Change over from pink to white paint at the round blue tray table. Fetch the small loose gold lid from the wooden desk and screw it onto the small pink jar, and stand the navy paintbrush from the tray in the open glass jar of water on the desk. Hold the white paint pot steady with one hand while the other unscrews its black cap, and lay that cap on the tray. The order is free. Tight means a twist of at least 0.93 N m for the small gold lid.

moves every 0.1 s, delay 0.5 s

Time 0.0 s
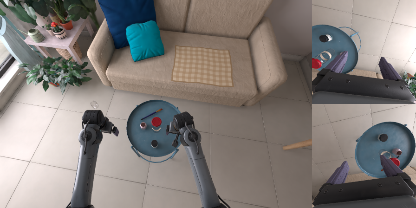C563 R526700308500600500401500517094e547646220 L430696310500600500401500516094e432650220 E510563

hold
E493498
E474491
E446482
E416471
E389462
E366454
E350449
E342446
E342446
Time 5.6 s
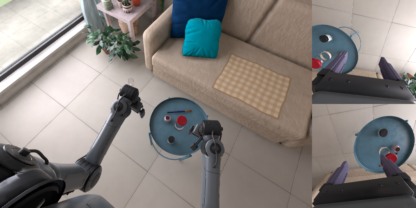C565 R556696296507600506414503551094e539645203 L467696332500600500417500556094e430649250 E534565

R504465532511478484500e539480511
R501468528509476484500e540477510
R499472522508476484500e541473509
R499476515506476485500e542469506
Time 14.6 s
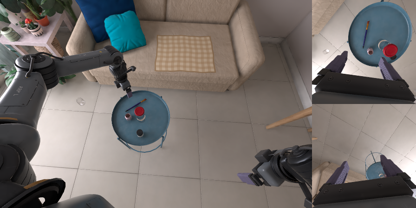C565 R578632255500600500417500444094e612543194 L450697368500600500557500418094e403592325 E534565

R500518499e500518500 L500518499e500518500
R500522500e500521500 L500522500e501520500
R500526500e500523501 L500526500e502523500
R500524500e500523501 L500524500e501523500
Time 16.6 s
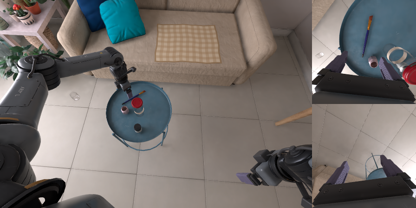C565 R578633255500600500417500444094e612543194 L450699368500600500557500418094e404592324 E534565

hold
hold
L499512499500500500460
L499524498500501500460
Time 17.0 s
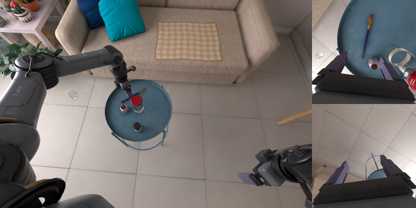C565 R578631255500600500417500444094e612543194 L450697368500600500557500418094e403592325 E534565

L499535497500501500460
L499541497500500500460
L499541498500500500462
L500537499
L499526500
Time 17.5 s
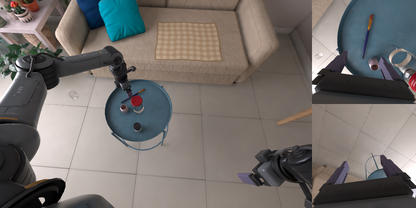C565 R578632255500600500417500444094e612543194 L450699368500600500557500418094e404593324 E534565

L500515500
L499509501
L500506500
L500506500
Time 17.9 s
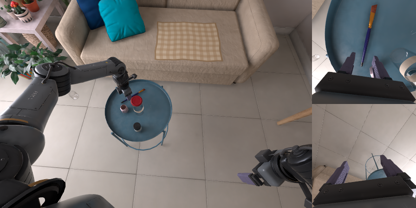C565 R578632255500600500417500444094e612543194 L449716367500600500557500418044e411601323 E534565

hold
hold
L500503500
L500500500500500500466
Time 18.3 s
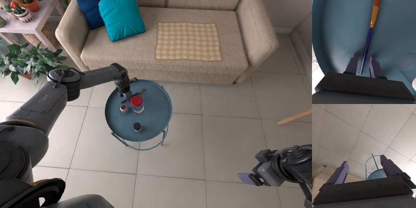C565 R578632255500600500417500444094e612543194 L449724367500600500557500418034e417606321 E534565

hold
L500499500
hold
hold
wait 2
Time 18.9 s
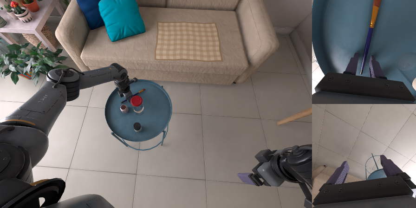C565 R578632255500600500417500444094e612543194 L449724367500600500557500418035e416606321 E534565

hold
L500499500
L500491500
L500481500
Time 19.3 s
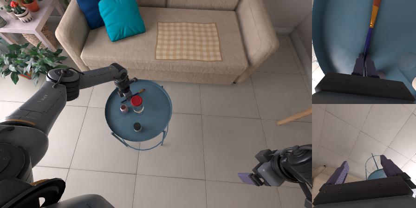C565 R578631255500600500417500444094e612543194 L449723367500600500557500418009e416606321 E534565

L499470501
L499464500
L500461500
L500462500
L500469500
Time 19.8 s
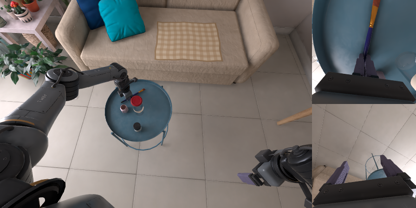C565 R578632255500600500417500444094e612543194 L449723367500600500557500418009e415605322 E534565

L501477500
L501488500
hold
hold
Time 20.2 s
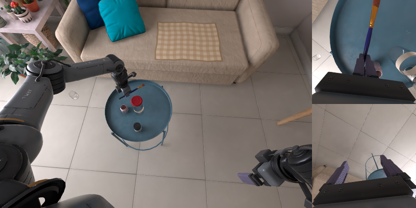C565 R578632255500600500417500444094e612543194 L449707367500600500557500418009e405596324 E534565

hold
hold
R499500504500498500500 L513497504503497498500
R499499507499495500495e497493508 L528493508506492496500
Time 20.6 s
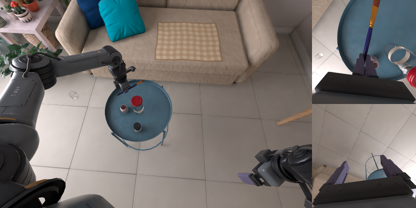C565 R578632255500600500417500444094e612543194 L449696367500600500557500418009e401591324 E534565

R500497512499493500500e493485513 L542488511508488493500
R500495515500492500492e491484515 L551483513509484491500
R499495516500491500500e492488515 L553480513509482489500
R498496516499490500497e493492515 L552478512508482488500
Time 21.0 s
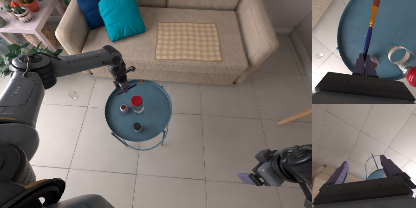C565 R578632256500600500418500443094e612543194 L450696368500600501557500418009e401591324 E534565

R497496516499491500500 L551476511507481487500
R497495516500491500497 L550473510507480486500
R498495517500491500500 L549470508506480484500
R497496516500491500497 L548469507505480483500
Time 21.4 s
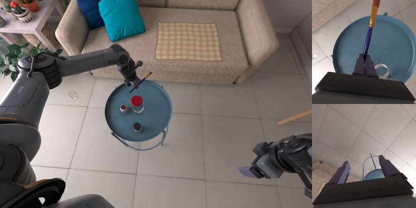C565 R578630261500600499425499434086e609538199 L470690372510598514573502432009e405592325 E534565

R496496516500491500500 L546466507504478482500
R496495516500491500497 L545463507502477481500
R496495516500491500500 L543461506501477479500
R496495515500491500497 L540460505500476478500
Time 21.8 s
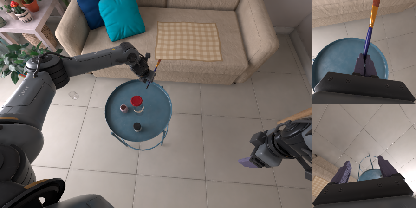C565 R577628268500600498435499424080e606535206 L492678377524593529589491456009e410593326 E534565

R495495515500491501500 L537458504498474476500
R495495515500491501497 L534456504497473475500e514504500
R494495516500491500500 L530455504496474474500
R494495516500491500497 L525456504495474473500
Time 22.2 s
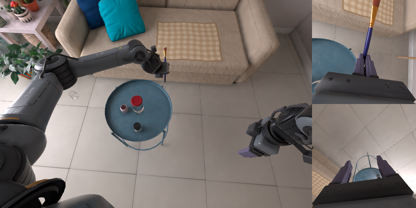C565 R575626276500600498446498416074e603533212 L513662380536582544593466487009e415595326 E534565

R493495515500491500500 L519459503493474473500
R493495515501491500500 L515462502492475473500
R493495515501492500500e489493511 L510464502491475473500
R493495515500492500500 L506466502491476472500
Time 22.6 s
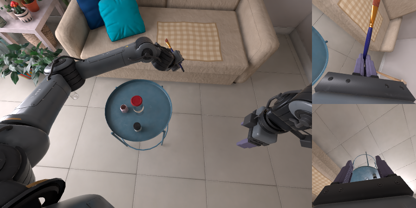C565 R573624282500600497459498409068e599532218 L529643382544569558572434524009e421598326 E534565

R493495514500491500500 L502468502490476472500
R492495514501491500500 L498472502489476473500
R492494514501491500500 L496475501489476473500
R492494514500491500500 L493477501489477473500
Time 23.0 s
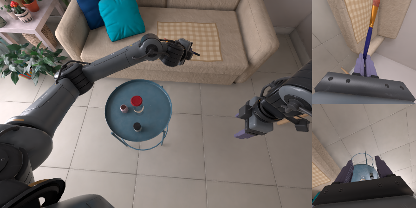C565 R570621289500600498472498404065e595530224 L537625383545557568524418552009e427602325 E534565

R491495514500491500500 L489481501488477473500
R491495514501492500500 L487483501487477473500
R491495513501492500500 L486486499487477473500
R491495513501491501500 L485490498487478474500
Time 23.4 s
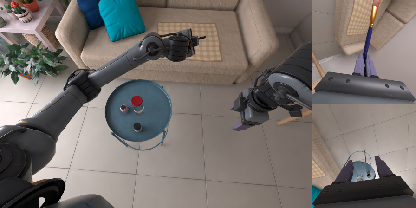C565 R566619296500600499485499401065e590528229 L537611384541551576468430564009e432609321 E534565

R492496511501493501500 L486494499489481479500
R494497508500495500500 L489496500492486484500
L494498500496493491500
R499500501 L498499500499498498500
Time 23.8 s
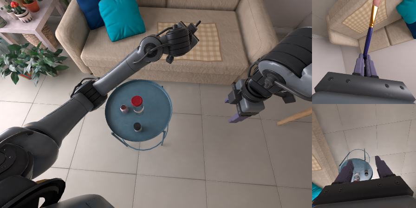C565 R563617302501600499499499400065e584527234 L532603384534550579423466555009e437615316 E534565

hold
L501500500
E498499
E482496
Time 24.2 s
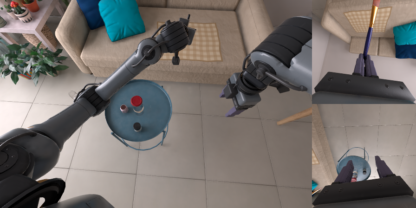C565 R560615306500600500508500400065e580526237 L527601384530553580407497536009e439619312 E534565

E453492
E419486
E394482
E385480
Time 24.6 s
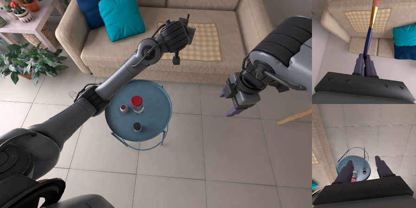C565 R559615306500600500508500400065e580526237 L526600384529553580406500535009e439619312 E534565

E395482
E421486
hold
hold
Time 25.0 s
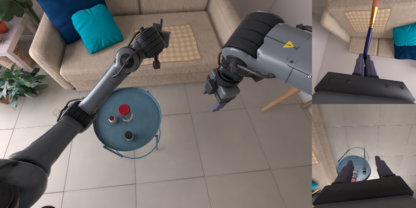C563 R542616318500600500531500405065e578527255 L492601386510553584401499513009e423620296 E521563

hold
hold
hold
hold
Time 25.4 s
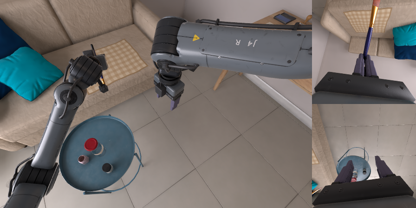C559 R505617328500600500568500426065e563528286 L431602369474553581405499470009e406621259 E497559

hold
B501499499
B504494496
B509487491
B514479485
B519472480
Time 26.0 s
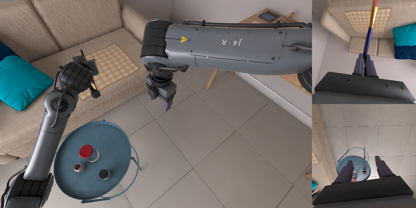C558 R501617328500600500571500429065e561528288 L425602366471553580406499466009e405621255 E494558

B524465476
B528459472
B530454468
B532450465
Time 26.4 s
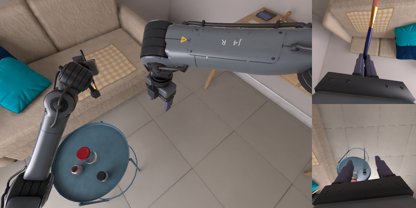C558 R501617328500600500571500429065e560528288 L425602366471553580406499466009e404621254 E494558

B535447462
B536445461
B536444461
B536444461
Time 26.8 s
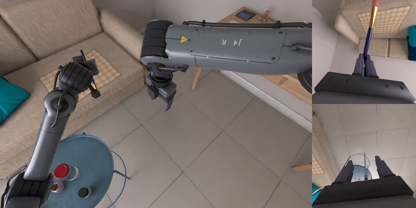C558 R501617328500600500571500429065e561528289 L425602366471553580406499466009e405621255 E494558

B536445462
B534448464
B532451466
B529456469
